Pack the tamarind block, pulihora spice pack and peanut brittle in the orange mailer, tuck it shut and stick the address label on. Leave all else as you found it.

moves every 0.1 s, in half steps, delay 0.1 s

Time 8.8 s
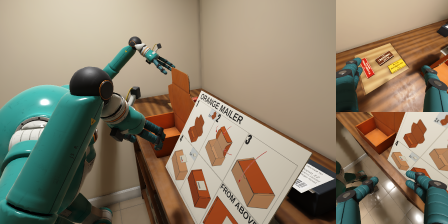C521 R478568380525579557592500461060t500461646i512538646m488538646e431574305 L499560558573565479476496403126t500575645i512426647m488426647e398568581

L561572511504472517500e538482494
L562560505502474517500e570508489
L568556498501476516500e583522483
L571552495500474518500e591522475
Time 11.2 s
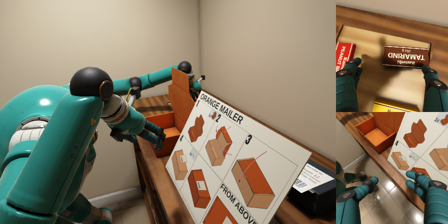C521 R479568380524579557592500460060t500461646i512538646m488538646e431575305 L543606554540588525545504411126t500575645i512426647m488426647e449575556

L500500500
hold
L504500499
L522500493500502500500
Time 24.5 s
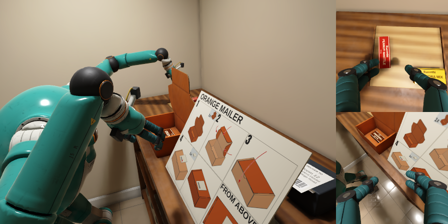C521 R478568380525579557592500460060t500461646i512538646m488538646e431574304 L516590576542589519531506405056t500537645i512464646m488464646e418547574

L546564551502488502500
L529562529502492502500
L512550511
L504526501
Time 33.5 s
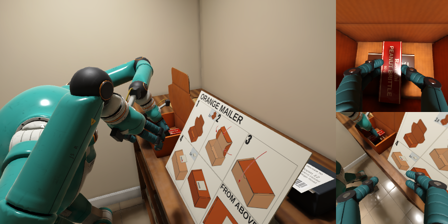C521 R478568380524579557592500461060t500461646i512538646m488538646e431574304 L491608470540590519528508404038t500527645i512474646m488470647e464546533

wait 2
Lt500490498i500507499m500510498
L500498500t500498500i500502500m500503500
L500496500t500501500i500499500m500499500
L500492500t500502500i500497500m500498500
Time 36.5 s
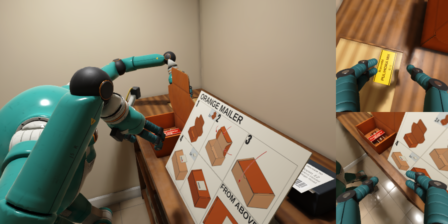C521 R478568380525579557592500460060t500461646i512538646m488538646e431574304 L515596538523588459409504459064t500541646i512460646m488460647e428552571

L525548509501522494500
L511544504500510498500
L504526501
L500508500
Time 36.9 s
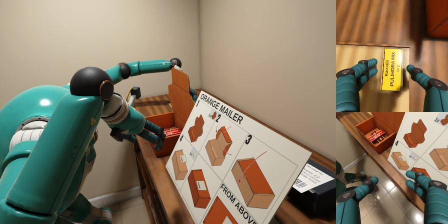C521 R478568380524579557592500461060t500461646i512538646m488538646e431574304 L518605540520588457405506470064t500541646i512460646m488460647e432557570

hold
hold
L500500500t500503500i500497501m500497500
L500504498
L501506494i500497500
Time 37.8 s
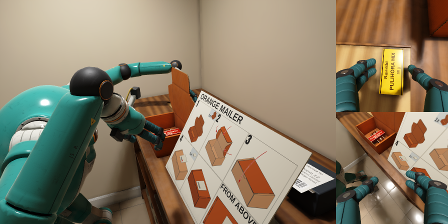C521 R478568380524579557592500461060t500461646i512538646m488538646e431574304 L519607539520588457405507469069t500544646i512457647m488457647e433558570

L500512500e500496500
L500512500
L500510500
L500510500
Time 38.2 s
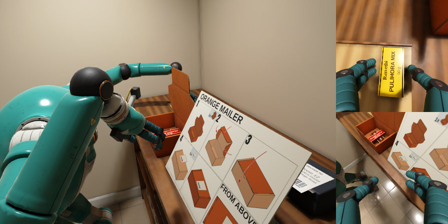C521 R478568380524579557592500461060t500461646i512538646m488538646e431574304 L519610539520588457405507469070t500544646i512457647m488457647e433558570

L500512500
L500512500
L500512500
L500512500
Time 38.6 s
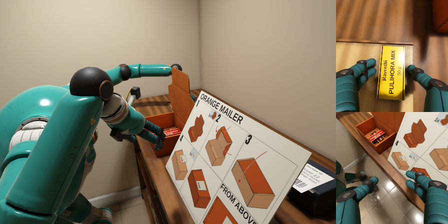C521 R478568380524579557592500461060t500461646i512538646m488538646e431574304 L519612539520588457405507469070t500544646i512457647m488457647e433559570

L500500500
hold
hold
hold
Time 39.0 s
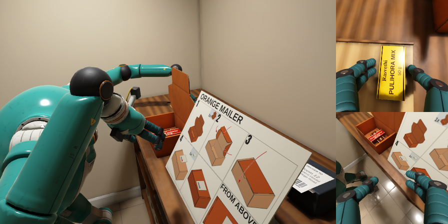C521 R478568380524579557592500461060t500461646i512538646m488538646e431574304 L519612539520588457405507469070t500544646i512457647m488457647e433559570

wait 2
Lt500498500i500503500m500502500
Lt500495500i500505500m500505500
Li500505500
Lt500495500i500505500m500505500
Lt500495500i500505500m500505500
Lt500495500i500505500m500505500
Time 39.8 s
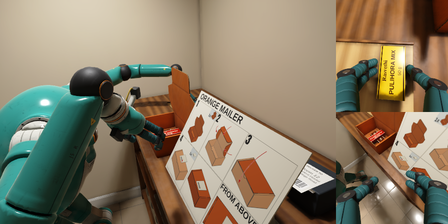C521 R478568380524579557592500461060t500461646i512538646m488538646e431574304 L519612539520588457405507469061t500539646i512462647m488460647e433559570

Lt500495500i500505500m500505500
Lt500495500i500505500m500505500
Lt500500499i500500499m500505500
Lt500501500i500499500m500505500
Lt500497500i500502500m500502500
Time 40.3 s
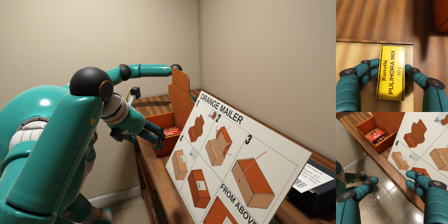C521 R478568380524579557592500461060t500461646i512538646m488538646e431574304 L519612539520588457405507469054t500536646i512465646m488465647e433559570

Lt500489498i500507499m500506499
Lt500483496i500512498m500510498
Lt500481495i500514497m500513497
Lm500514497
L500498500i500514497
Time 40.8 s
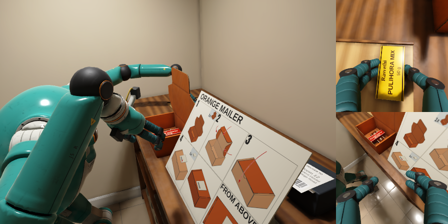C521 R478568380524579557592500461060t500461646i512538646m488538646e431574304 L519612539520588457405507469050t500533645i512466646m488465647e433559570

L500494500
L500476500i500514498
L498454500
L494428499500500498500i500509499m500515497
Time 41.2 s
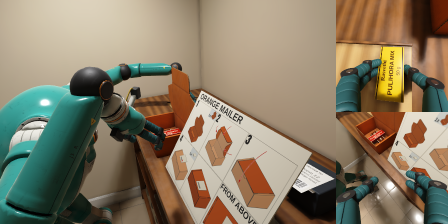C521 R478568380524579557592500461060t500461646i512538646m488538646e431574304 L519609539520588457405507469048t500532645i512470646m488465647e433558570

L491404496
L483396492500498498500
L478396489498496498500
L472398488498496498500
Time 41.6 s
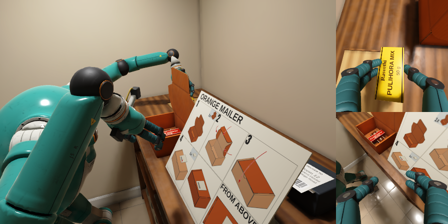C521 R478568380524579557592500461060t500461646i512538646m488538646e431574304 L516588538522588457406508468048t500532645i512470646m488465647e430552570

L467402485498494498500e475460503
L458406479498494498500
L448412474498496498500
L440422466498496500500
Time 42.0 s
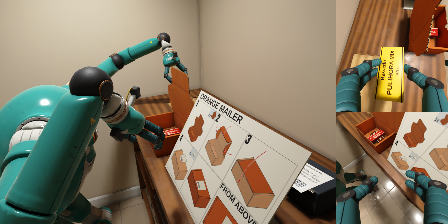C521 R478568380524579557592500461060t500461646i512538646m488538646e431574304 L508567533526587457407510464048t500532645i512470646m488465647e425544571

L431436458
L423456451499498506500
L421476442498498508500
L427502433501500506500
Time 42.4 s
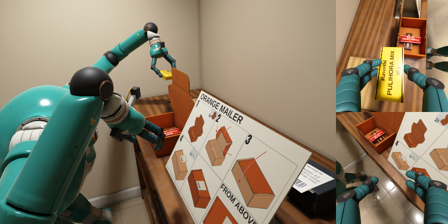C521 R478568380524579557592500461060t500461646i512538646m488538646e431574304 L490554522525587457408508461048t500532645i512470646m488465647e415539573

L436526425501500504500
L451544422501498504500e483494502
L466556421e498498500
L485562419500502500500
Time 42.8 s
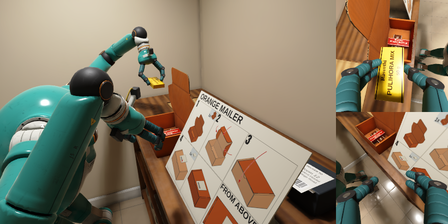C521 R478568380524579557592500461060t500461646i512538646m488538646e431574304 L479561507524588459408506460048t500532645i512470646m488465647e411538574

L501566418500504500500
L517566422500506502500
L529564424500508500500
L536566426500510500500
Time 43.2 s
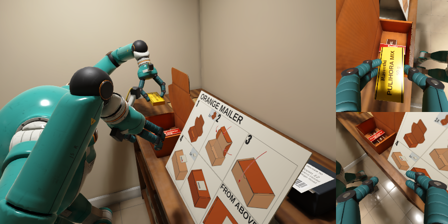C521 R478568380524579557592500460060t500461646i512538646m488538646e431574305 L481576489522588458407506463048t500532645i512470646m488465647e421540571

L540568429498510500500e575518465
L538574437498508498500
L532578446500506498500
L522570464500504498500
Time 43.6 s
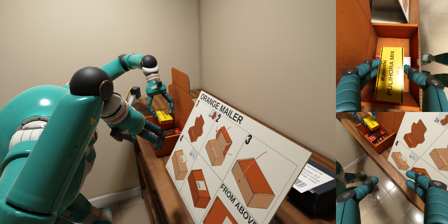C521 R478568380524579557592500461060t500461646i512538646m488538646e431574304 L490594473519588457405506470048t500532645i512470646m488465647e441547562

L512554484
L503530497
L500510500
hold
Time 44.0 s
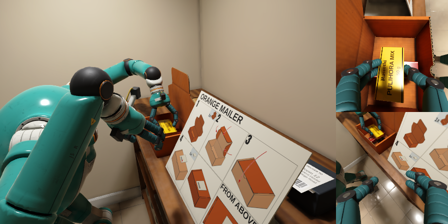C521 R478568380524579557592500461060t500461646i512538646m488538646e431574304 L491601471520588457404507471048t500532645i512470646m488465647e443550561

L500500500
hold
L500504500
L500508500
L500510500
L500512500
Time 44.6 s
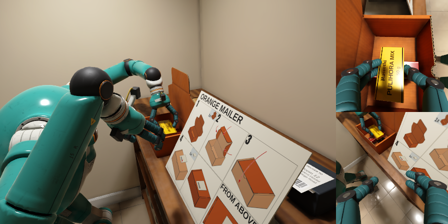C521 R478568380524579557592500461060t500461646i512538646m488538646e431574304 L491603471520588457405507471048t500532645i512470646m488465647e443551561

L500512500
L500510500
L500500500
hold
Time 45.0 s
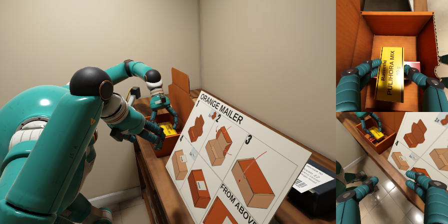C521 R478568380524579557592500461060t500461646i512538646m488538646e431574304 L491604471520588457405508471048t500532645i512470646m488465647e443552561

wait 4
Rt500503500i500497500m500497500 L500498500t500487498i500507499m500513498
Rt500505500i500490500m500490500 Lt500495499i500503499m500505499
Rt500505500i500495500m500495500 L500496500t500501500i500499500m500499500
Rt500505500i500495500m500495500 L500494500t500502500i500498500m500498500
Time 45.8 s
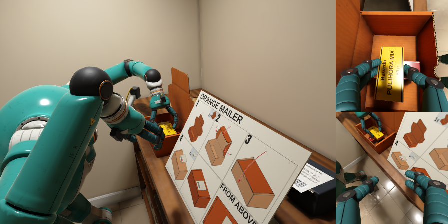C521 R478568380524579557592500461055t500463646i512535646m488535646e431574304 L491604471520588457405507471048t500532645i512470646m488465647e443552561

Rt500505500i500496500m500496500 L500484500t500503500i500496500m500497500
Ri500497500m500497500 L500472502500502500500t500504500i500495500m500496500
Rt500513497i500489498m500489498 L496466511t500507500i500492501m500495500
Rt500505499i500496499m500496499 L489468520500504500500m500498500
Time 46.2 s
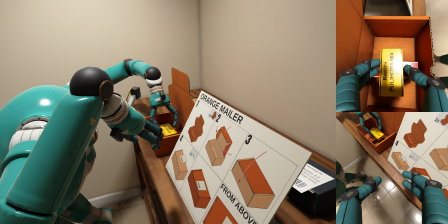C521 R478568380524579557592500461042t500470646i512529647m488529647e431574304 L491599471519588457404507472056t500536645i512466646m488461647e442550562

Rt500499500i500500501m500500501 L483482533500508500500i500495500
Ri500504501m500504501 L476500544500510500500
Rt500496501 L475510548500510500500
L478514546500510502500i500499500
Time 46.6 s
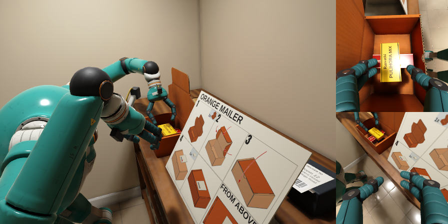C521 R478568380524579557592500461039t500472645i512527647m488527647e431574304 L487597479517588456403508477064t500541645i512460646m488459647e434549567

L482520545
L484522544500502500500
L488516536
L492506529
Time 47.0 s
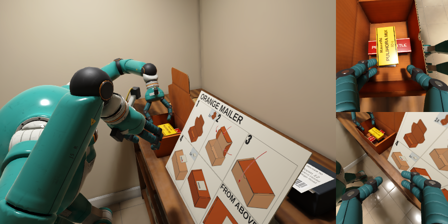C521 R478568380524579557592500461040t500471645i512528647m488528647e431574304 L483600488515588455402507481065t500541645i512460646m488459647e427550572

L491500531e472488508
L490500539
L487500548
L484500554
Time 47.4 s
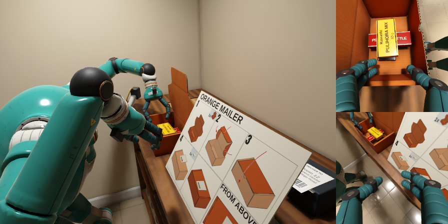C521 R478568380524579557592500461040t500471645i512528647m488528647e431574304 L480601496515588455402507481065t500541645i512460646m488459647e417548575

L484500556t500501500
L486502556m500501499
L486500554
L484500554
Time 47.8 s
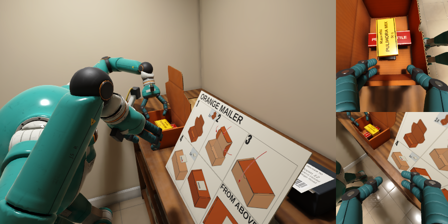C521 R478568380524579557592500461040t500471645i512528647m488528647e431574304 L477601508515588455402507481065t500542645i512460646m488460647e406546577

L485500550
L488502545
L490502535
L493496525m500499500
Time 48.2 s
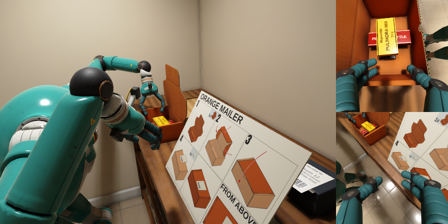C521 R478568380524579557592500461040t500471645i512528647m488528647e431574304 L474601519515588455402507481065t500542645i512460646m488460646e398544578

L496472511
L497446497m500499501
L493436494
L487436495
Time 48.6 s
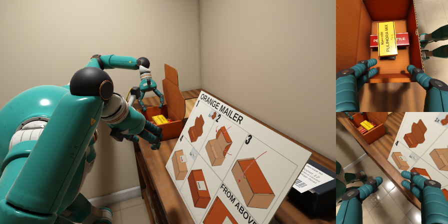C521 R478568380524579557592500461040t500471645i512528647m488528647e431574304 L473595521515588455402507481065t500542645i512460646m488459646e396543578

L480438498
L478442499
L486464499500502500500
hold
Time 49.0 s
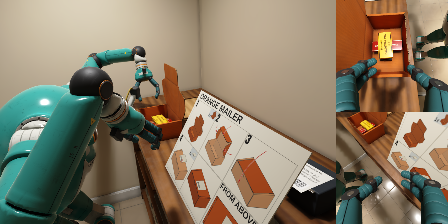C521 R478568380524579557592500461040t500471645i512528647m488528647e431574304 L469580520515588455402507481066t500542645i512460646m488459647e393541577

hold
hold
B499500500
B492502502
